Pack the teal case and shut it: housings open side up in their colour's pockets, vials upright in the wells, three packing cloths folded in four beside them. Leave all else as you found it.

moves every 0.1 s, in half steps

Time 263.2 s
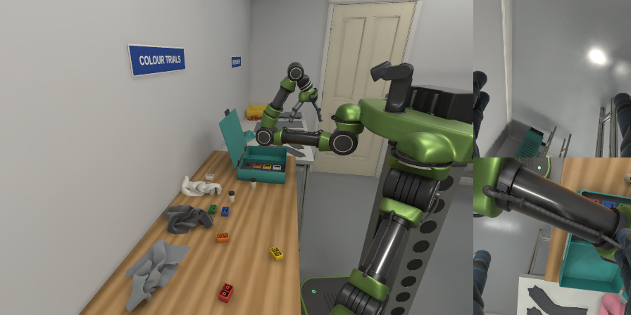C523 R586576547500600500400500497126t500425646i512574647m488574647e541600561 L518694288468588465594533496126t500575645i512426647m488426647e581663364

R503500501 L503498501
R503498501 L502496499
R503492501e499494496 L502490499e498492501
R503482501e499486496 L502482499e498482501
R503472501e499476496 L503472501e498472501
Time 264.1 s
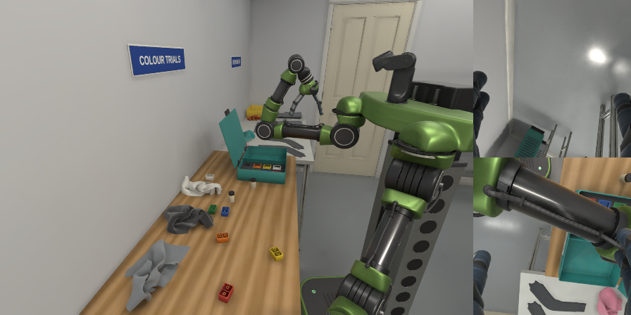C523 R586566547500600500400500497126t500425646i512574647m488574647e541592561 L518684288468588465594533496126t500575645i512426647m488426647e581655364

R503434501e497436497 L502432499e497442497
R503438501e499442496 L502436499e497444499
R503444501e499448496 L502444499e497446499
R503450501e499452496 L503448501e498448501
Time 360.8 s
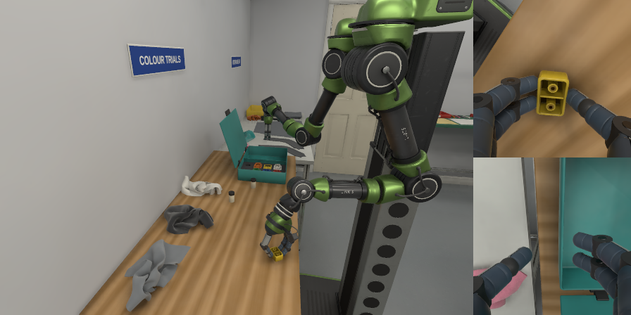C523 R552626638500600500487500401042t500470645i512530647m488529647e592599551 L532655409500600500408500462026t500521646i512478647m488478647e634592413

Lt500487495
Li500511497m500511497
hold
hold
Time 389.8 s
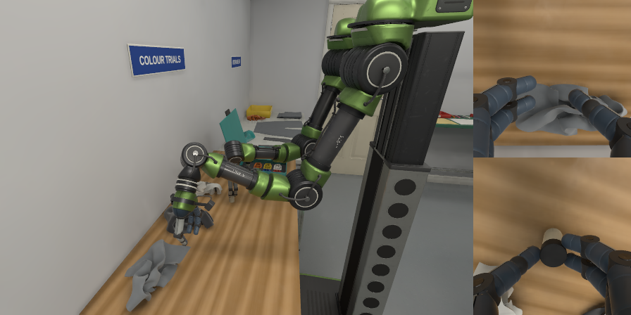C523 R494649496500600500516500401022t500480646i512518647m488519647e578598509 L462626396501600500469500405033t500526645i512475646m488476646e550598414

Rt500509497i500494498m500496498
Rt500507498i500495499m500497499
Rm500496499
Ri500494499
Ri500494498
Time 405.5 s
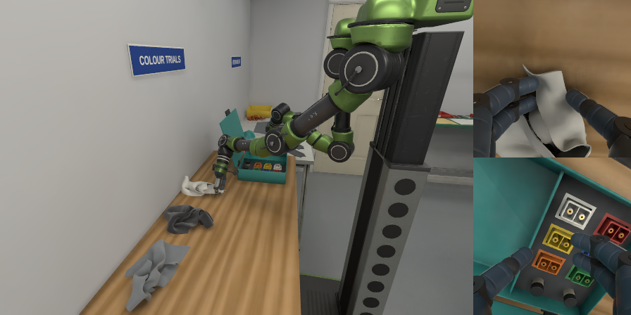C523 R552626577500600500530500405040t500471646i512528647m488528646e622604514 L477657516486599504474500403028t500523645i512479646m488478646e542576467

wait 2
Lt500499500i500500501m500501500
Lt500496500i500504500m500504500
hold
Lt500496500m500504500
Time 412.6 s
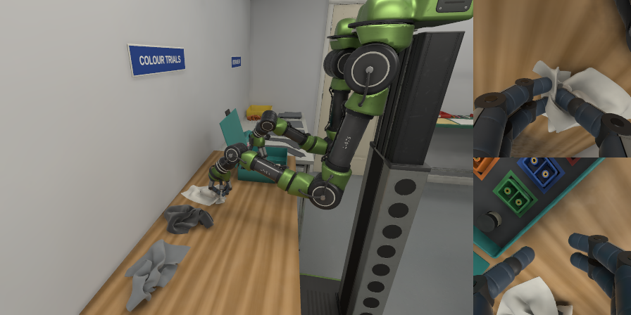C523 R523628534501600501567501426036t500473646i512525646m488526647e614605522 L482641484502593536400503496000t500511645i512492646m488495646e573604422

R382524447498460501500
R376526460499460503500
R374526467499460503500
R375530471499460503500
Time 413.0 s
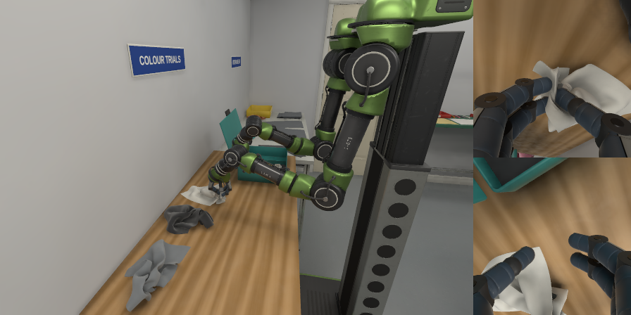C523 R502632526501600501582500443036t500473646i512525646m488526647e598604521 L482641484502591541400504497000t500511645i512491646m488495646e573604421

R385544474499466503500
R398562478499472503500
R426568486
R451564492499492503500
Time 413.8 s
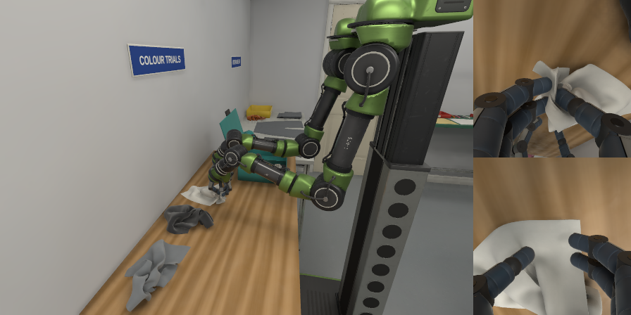C523 R481647521500600501592500460036t500473646i512525646m488526647e583601520 L482641484502591541400504497000t500511645i512491646m488495646e574604421

R502504499
R504510499
R506518498500498500500
R506524498
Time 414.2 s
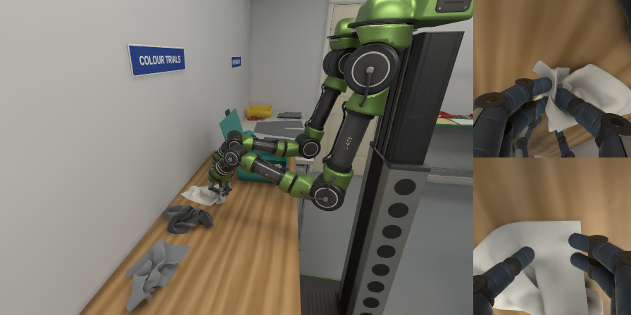C523 R481648521500600501592500460036t500473646i512525646m488526647e583601520 L482641484502591541400504497000t500511645i512491646m488495646e574604421

R508528498498496501500
R508528498
R506528498
R504528499
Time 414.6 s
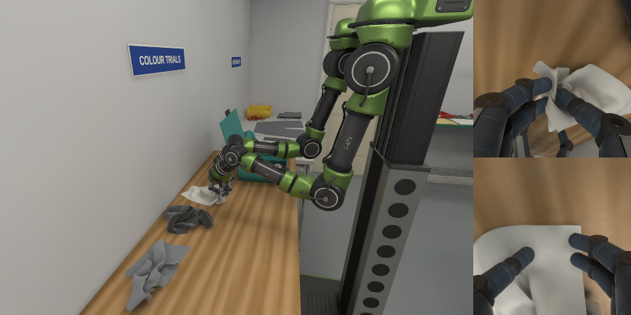C523 R482654521500600500592500461036t500473646i512525646m488526647e585601520 L482641484502591541400504497000t500511645i512491646m488495646e574604421

R502524499
R502518499
R502510499
hold
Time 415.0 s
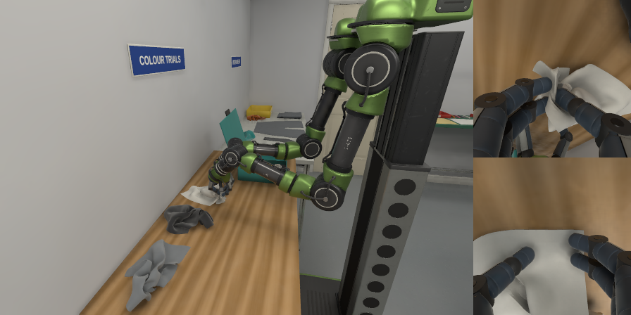C523 R482657521500600500592500461036t500473646i512525646m488526647e585602520 L482641484502591541400504497000t500511645i512491646m488495646e574604421

hold
Rt500505500i500497501m500496500
Ri500496501m500495500
Rt500505500i500496500
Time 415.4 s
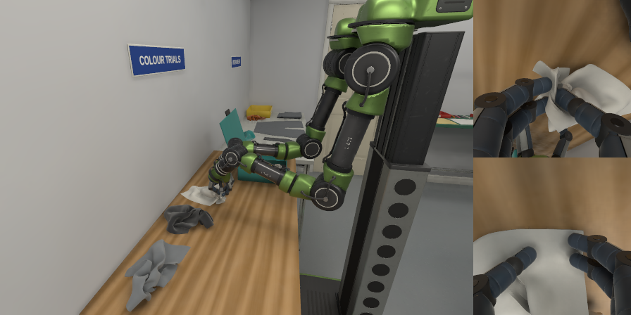C523 R482657521500600499592500461031t500476646i512524647m488524647e585601520 L482641484502591541400504497000t500511645i512491646m488495646e573604421

Rt500505500i500495500m500495500
Rt500505500i500495500m500495500
Rt500505500i500495500m500495500
Rt500505500i500495500m500495500
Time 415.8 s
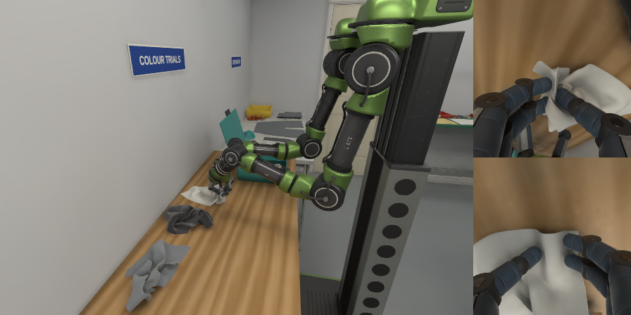C523 R482657521500600500592500461020t500481646i512519646m488519646e585602520 L482641484502591541400504497000t500511645i512491646m488495646e573604421

Rt500505500i500495500m500495500
Rt500505500i500495500m500495500
Rt500506500i500495500m500496500
Rt500506500i500495500m500495500
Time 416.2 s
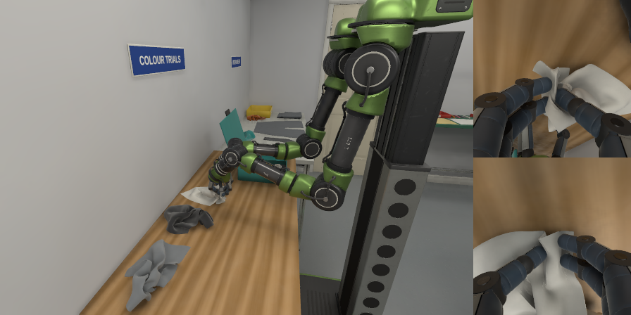C523 R482657521500600500592500461012t500486646i512514646m488515646e585602520 L482641484502591541400504497000t500511645i512491646m488495646e573604421

Rt500506499i500495500m500495500
Rt500507499i500495500m500495500
Rt500501499i500495500m500494500
Ri500495500m500495500
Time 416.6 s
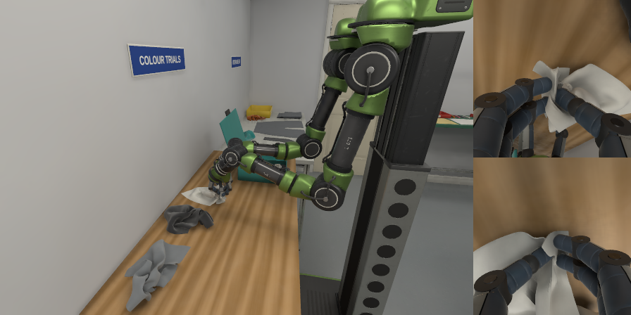C523 R482657521500600500592500461001t500492646i512510647m488510647e585602520 L482641484502591541400504497000t500511645i512491646m488495646e573604421

Ri500495500m500495500
Ri500494500m500494500
Ri500494500m500494500
Ri500494500m500494500
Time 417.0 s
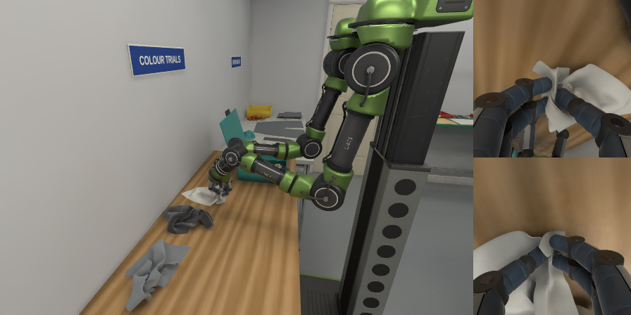C523 R482657521500600500592500461001t500488646i512506647m488506647e585602520 L482641484502591541400504497000t500511645i512491646m488495646e573604421

Rt500505498i500496498m500496498
Rt500514494i500490495m500490495
Rt500522489i500484491m500485491
Rt500524488i500482491m500483491
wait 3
R504490499 L504490499498502501500
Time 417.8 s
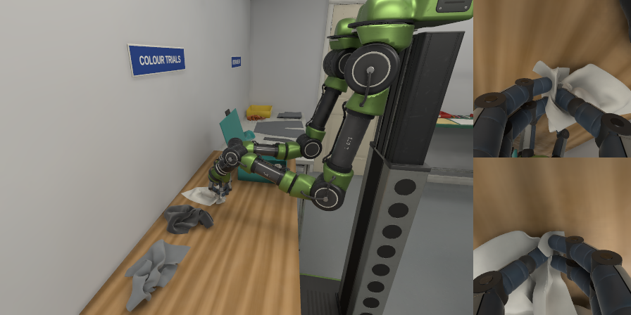C523 R482657521500600500592500461000t500488645i512504647m488504647e585602520 L482641484502591541400504497000t500511645i512491646m488495646e573604421

R506474498498498501500 L505480496496506501500
R510452497496496501500 L508462493492510502500
R514434498494496502500 L510452491490512503500
R518424496494494502500t500522489 L511444488489514504500
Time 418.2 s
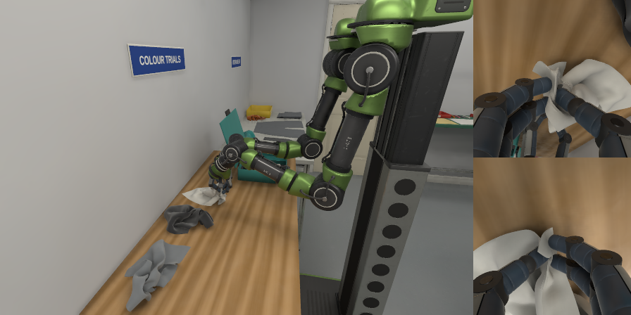C523 R483652520499600498593500463000t500489645i512505647m488504647e586602520 L483637483503592538400503500000t500511645i512491646m488495646e573604421

R519422494494494502500 L515444487486514502500
R521422493494494500500 L516444484488514502500
R522424491494496500500 L520446483490510501500
R526424490494496500500 L523448480492508502500
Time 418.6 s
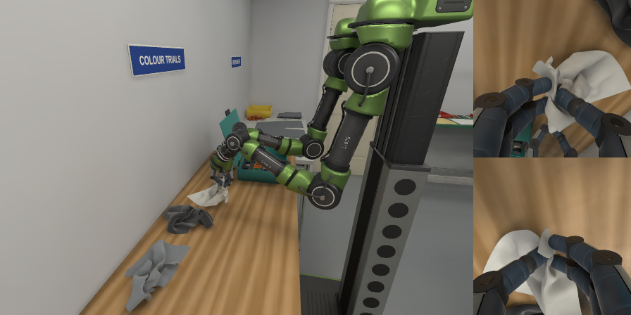C523 R486639520498600495594500466000t500489645i512505647m488504647e588602521 L485628481504595531400501508000t500511645i512492646m488495646e572604422

R533428485494494502500 L527450479494508502500
R539430483494494502500i500483491 L531452478494508502500
R542434480494492502500 L531452478494506500500
R544436480 L529452478494506500500
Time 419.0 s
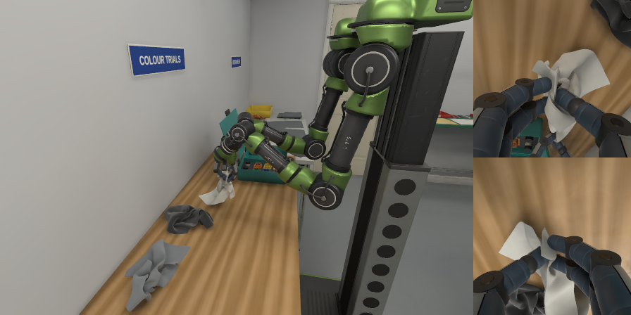C523 R492626517497600491595500469000t500490645i512504647m488503647e590603521 L490619477504596527401500513000t500511645i512492646m488495646e573604422

R544436480496494499500 L529452478494506502500
R544436480494494500500 L529452478494506502500
R546436479494492502500 L529452478492506502500
R546438479494492502500 L529452478492506501500
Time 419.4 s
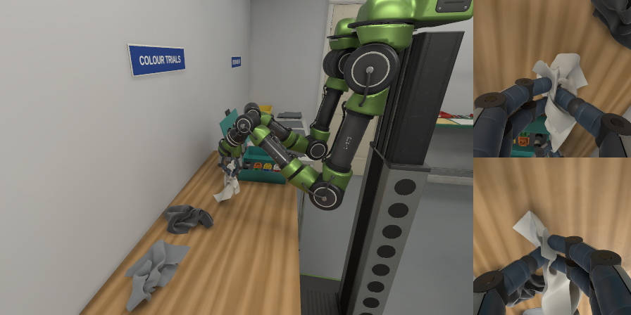C523 R498616514497599488596500472000t500490645i512504647m488503647e592603520 L494612473504597524401500516000t500511645i512492646m488495646e573604421

R548438478494494502500 L529450478494508500500
R546438479494494500500 L529452478494508500500
R544438480494494502500 L529454478494506502500
R536446482496494501500 L526460481494504502500
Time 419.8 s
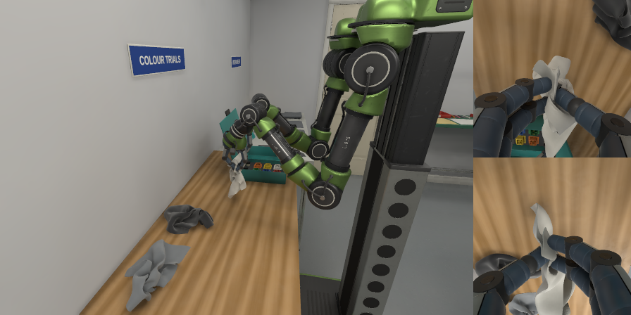C523 R507604509496599485597500476000t500490645i512504647m488503647e593603520 L499603469504598519402500520000t500511645i512492646m488495646e572604422

R529458486 L521468487496504501500
R520474491497498499500 L512480492
hold
hold
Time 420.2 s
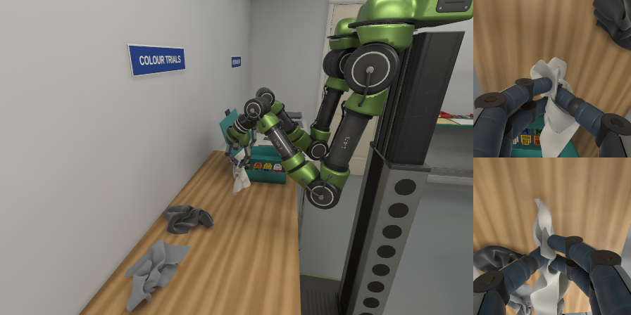C523 R511599508496598483598500478000t500490645i512504647m488503647e592603520 L502599467503598517402500522000t500511645i512492646m488495646e571604423

hold
hold
hold
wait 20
R503498503 L503498495
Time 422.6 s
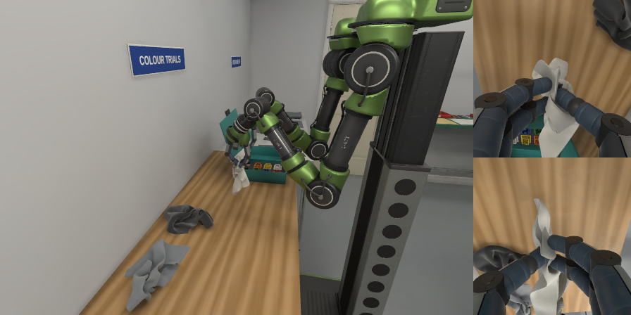C523 R510599508496598483598500478000t500491645i512504647m488503647e592603520 L501599467504598517402500522000t500511645i512492646m488495646e571604423

R502498506 L501498491
R504498511 L500498485
R505498515 L498498480
R507498517 L497498478
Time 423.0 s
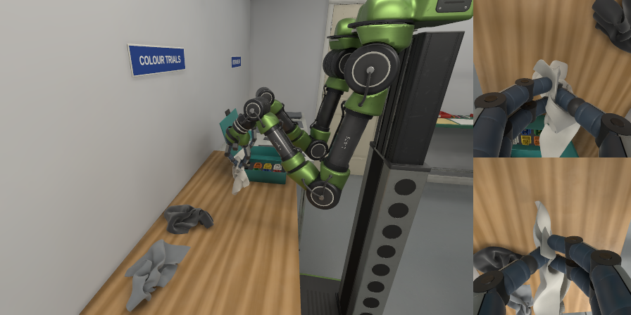C523 R511599509496598483598500478000t500491645i512504647m488503647e592603520 L501598465504598517402500522000t500511645i512492646m488495646e571604422

R507498517 L497498476
R507498515 L498498480
R504498513 L499498484497500499500
hold
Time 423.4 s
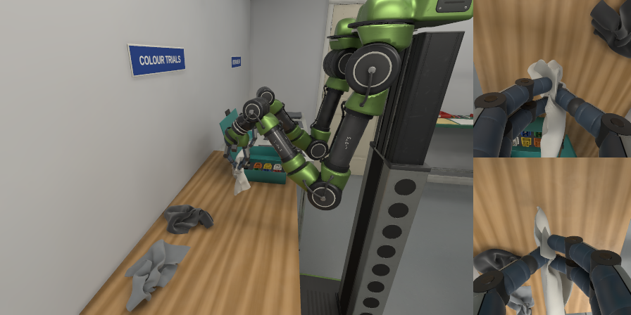C523 R511598512496598483598500478000t500491645i512504647m488503647e593603521 L500598462504598517402500522000t500511645i512492646m488495646e571604421

hold
hold
hold
Lm500517492
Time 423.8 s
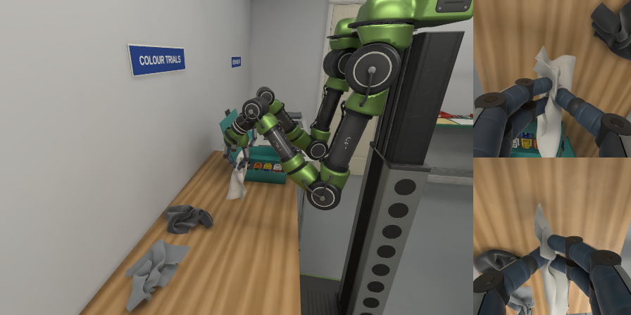C523 R511598512496598483598500478000t500491645i512504647m488503647e593603521 L500598461504599516402501522000t500511645i512492646m488495646e570604421

hold
hold
hold
hold
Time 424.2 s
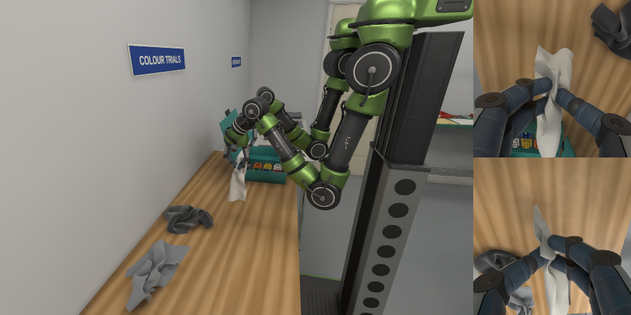C523 R511598512496598483598500478000t500491645i512504647m488503647e593603521 L500598461504599516402501522000t500511645i512492646m488495647e570604421

hold
hold
hold
hold
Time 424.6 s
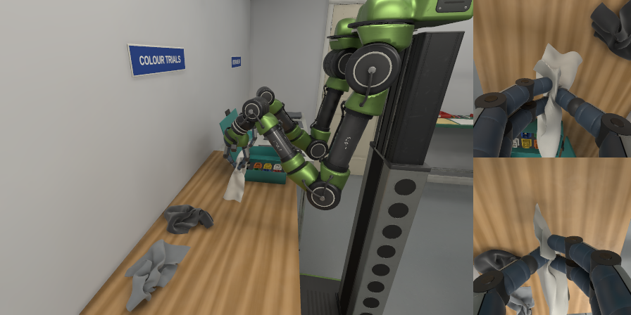C523 R511598512496598483598500478000t500491645i512504647m488503647e593603521 L500598461504599516402501522000t500511645i512492646m488495647e570604421

hold
hold
hold
hold
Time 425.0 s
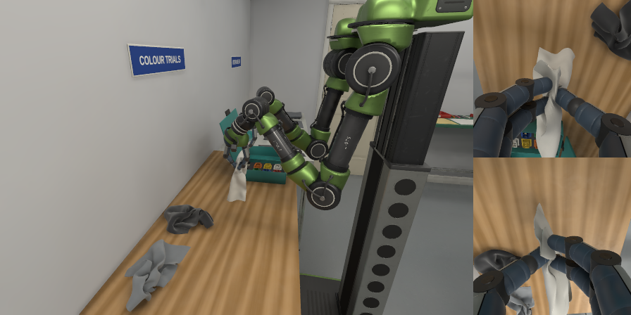C523 R511598512496598483598500478000t500491645i512504647m488503647e593603521 L500598461504599516402501522000t500511645i512492646m488495647e570604421

hold
hold
hold
hold
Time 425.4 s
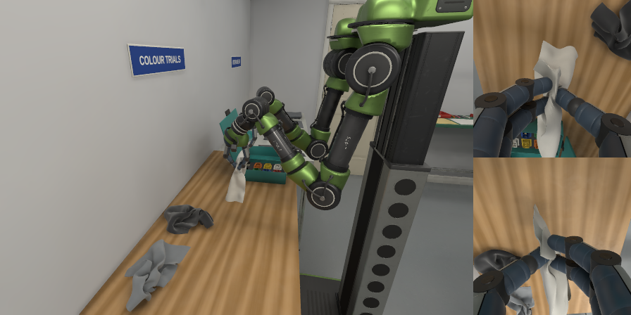C523 R511598512496598483598500478000t500491645i512504647m488503647e593603521 L500598461504599516402501522000t500511645i512492646m488495647e570604421

hold
hold
hold
hold
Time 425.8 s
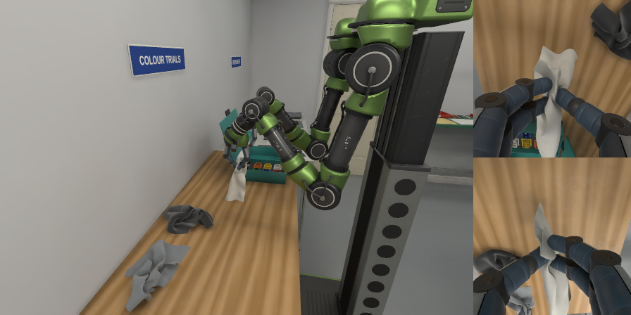C523 R511598512496598483598500478000t500491645i512504647m488503647e593603521 L500598461504599516402501522000t500511645i512492646m488495647e570604421

hold
hold
hold
hold
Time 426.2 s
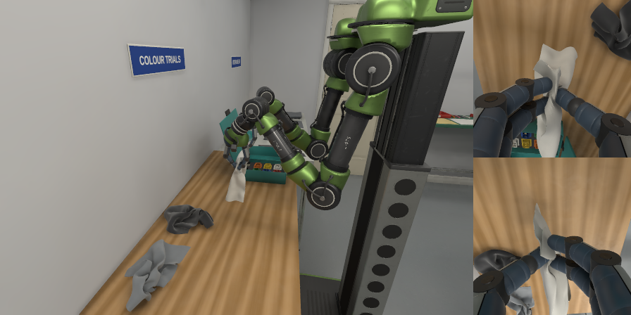C523 R511598512496598483598500478000t500491645i512504647m488503647e593603521 L500598461504599516402501522000t500511645i512492646m488495647e570604421

hold
hold
hold
hold
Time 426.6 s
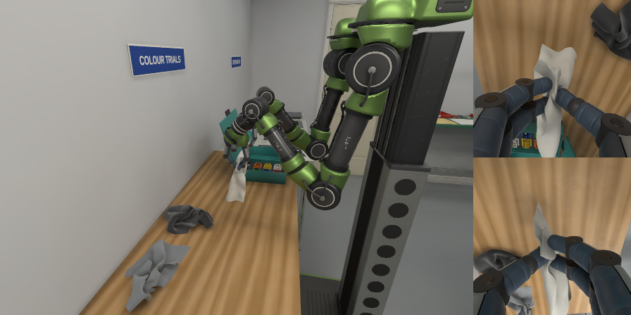C523 R511598512496598483598500478000t500491645i512504647m488503647e593603521 L500598461504599516402501522000t500511645i512492646m488495647e570604421

hold
hold
hold
hold
hold
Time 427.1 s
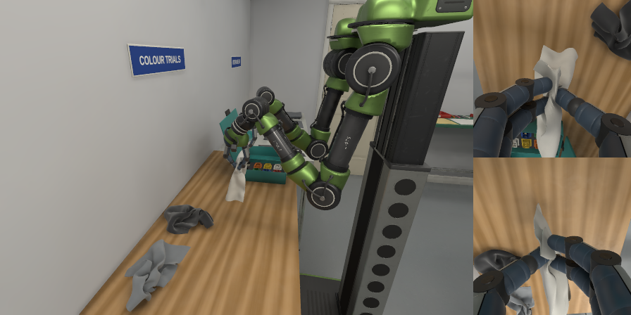C523 R511598512496598483598500478000t500491645i512504647m488503647e593603521 L500598461504599516402501522000t500511645i512492646m488495647e570604421

R504502501503500501500 L503502497
R508508504 L505508496499500503500
R512514505504500501500 L508514493497500503500
R515518508506500498500 L512518492496500501500
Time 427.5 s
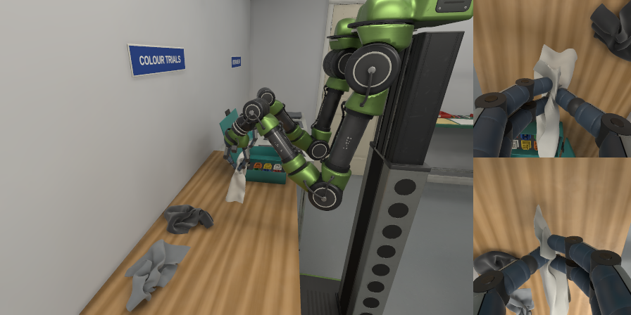C523 R512600513496599484598500478000t500491645i512504647m488503647e594604521 L500599461504599516402500522000t500511645i512492646m488494647e572604421

R517520507506500498500 L512520492494500502500
R518522509506500498500 L512522490494500502500
R516522512506500500500 L511522488494500502500
R516522512508500499500 L513524488494500502500
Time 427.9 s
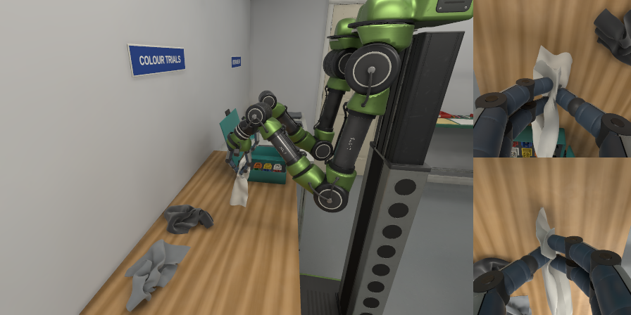C523 R514603514497599487598500478000t500491645i512504647m488504647e599604521 L502603460503599513402500522001t500511645i512492646m488494647e576604419

R517522514 L511522488494500502500
R517522514508500498500 L512522486494500502500
R515520514 L508518487494500502500
R512514513 L506514487494498502500
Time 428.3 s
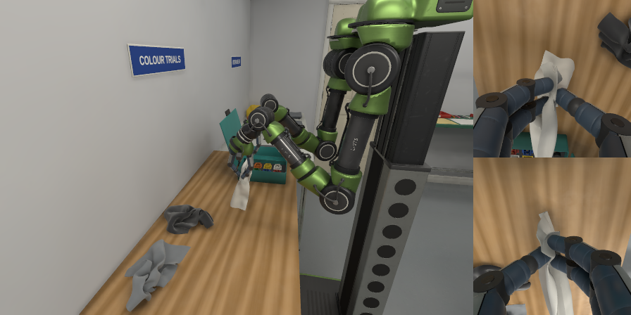C523 R517607515498600491598500479000t500491645i512504647m488504647e603605521 L504607459502599510403500523000t500511645i512493646m488494647e580605417

R509508510
L501504491
hold
R503500510
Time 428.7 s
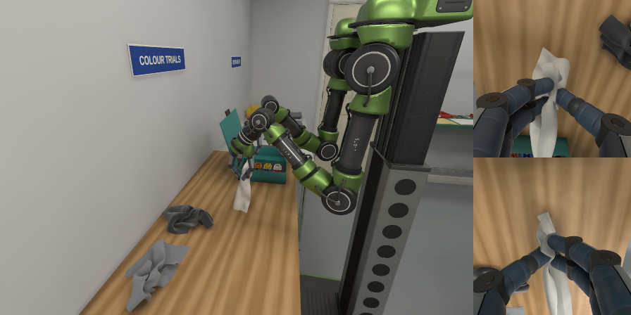C523 R517608515498600491598500479000t500491645i512504647m488504647e604605521 L504608459502600509402500522000t500511645i512493646m488494647e581605417

hold
hold
hold
hold
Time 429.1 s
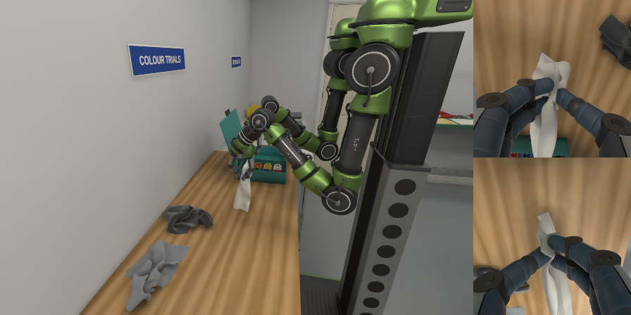C523 R517608515498600491598500479000t500491645i512504647m488504647e604605521 L504608459502600509402499522000t500511645i512493646m488494647e581605417

hold
hold
hold
hold
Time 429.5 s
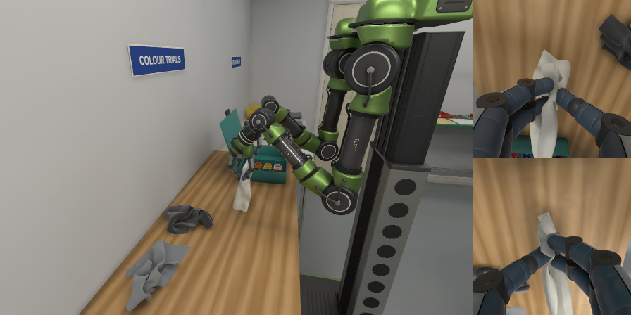C523 R517608515498600491598500479000t500491645i512504647m488504647e604605521 L504608459502600509402499522000t500511645i512493646m488494647e581605417

hold
hold
hold
hold
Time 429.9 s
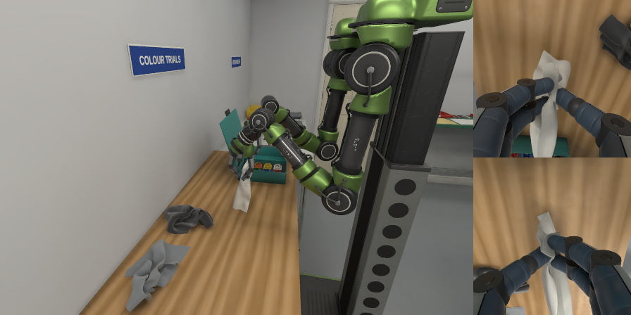C523 R517608515498600491598500479000t500491645i512504647m488504647e604605521 L504608459502600509402499522000t500511645i512493646m488494647e581605417

hold
hold
hold
hold
hold
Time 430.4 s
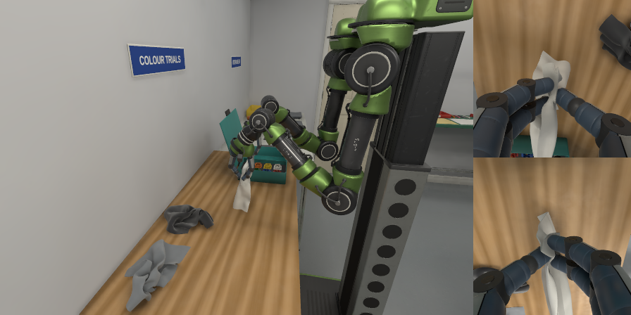C523 R517608515498600491598500479000t500491645i512504647m488504647e604605521 L504608459502600509402499522000t500511645i512493646m488494647e581605417

hold
hold
hold
hold
R497488509504504501500 L492492496
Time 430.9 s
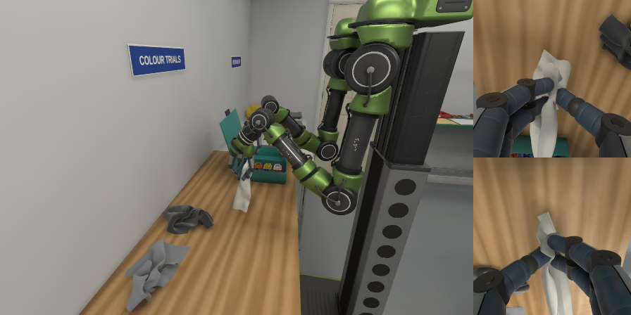C523 R517608515498600491598500479000t500491645i512504647m488504647e604605521 L504608459502600509402499522000t500511645i512493646m488494647e581605417

R487476512506506500500 L485484500496500501500
R473462515510508499500 L471478509
R461456517510510497500 L463476516494500502500
R455456518511510496500 L457478522
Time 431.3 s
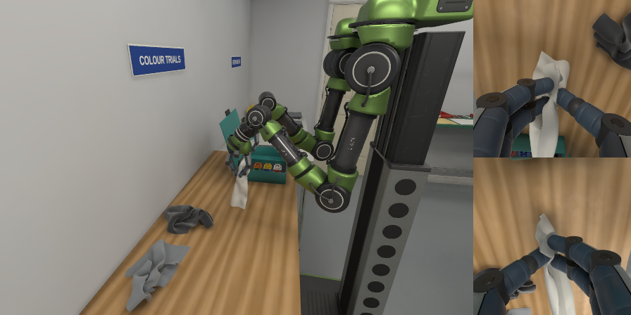C523 R513604516498600495597501476000t500491645i512504647m488504647e597604521 L501605461501600508403499522000t500511645i512493646m488494647e576604420

R452462520510510497500 L453484525494498502500
R452474522510508497500 L452492528
R451484524506508498500 L451500530494500500500
R446494528 L448510533494500502500
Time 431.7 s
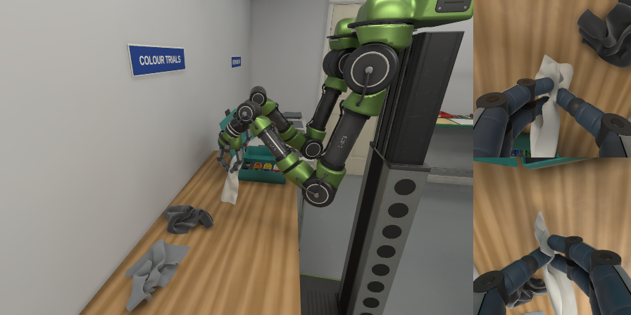C523 R505599520500600500596500471000t500491645i512504647m488504647e585602520 L492604466501600505402500522000t500511645i512493646m488494647e567603425

R441502531503502501500 L444518535492500502500
R445508532 L446528534
R452510528 L455534529494500502500
R471514520 L471540520
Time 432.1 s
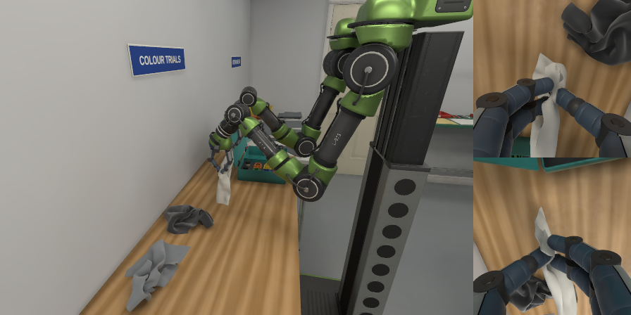C523 R495600525500600501596500471000t500491645i512504647m488504647e578599521 L483608472500600502402500522000t500511645i512493646m488494647e561601429

R488520510 L486542509496500501500
R508534504 L503548501
R519546500 L510554499
R525558500 L516558497
